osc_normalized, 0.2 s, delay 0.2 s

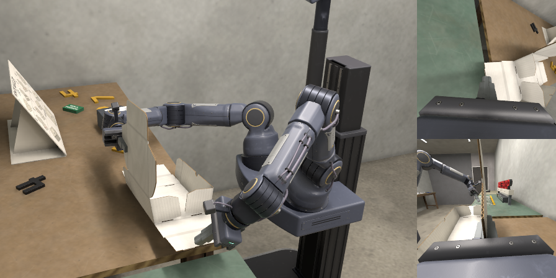R 603 -47 165, 1 100 2, 100 -2 6, 3. L 540 405 118, 43 -50 -75, -25 -86 44, 0. Base. Camera 905 1285 844, -36 -83 -43, -92 39 2

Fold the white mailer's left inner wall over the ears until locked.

[-0.003, -0.001, 0.002, 0.000, 0.000, 0.000, 1.00, 0.000, 0.000, 0.000, 0.000, 0.000, 0.000, 1.00, 0.000, 0.000, 0.000]
